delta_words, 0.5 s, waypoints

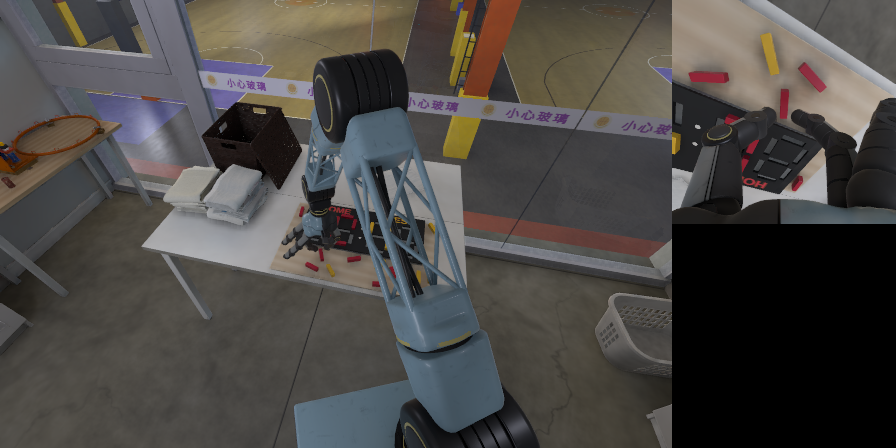R -54 862 701, 0 100 1, -98 0 -17, 19, tips 0 -23 176, 30 122 159, 0 20 178, -30 124 157. Camera 928, 0 73 68, 100 0 0

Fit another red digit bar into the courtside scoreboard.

R left 1 down 31 near 2 tipaway 0t500501500i500503497m500500500r500500500
